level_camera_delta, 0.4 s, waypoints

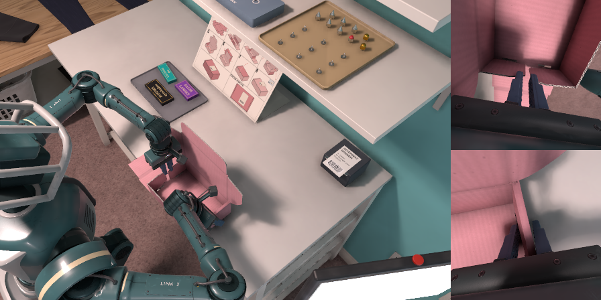R -25 1134 531, 52 84 16, 62 -24 -74, 24. L -194 1089 696, 1 100 0, -77 1 -63, 12. Base. Camera 1965, 0 81 58, 100 0 0

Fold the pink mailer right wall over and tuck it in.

R498520503512502511490 L500504500500500501501 B500500500
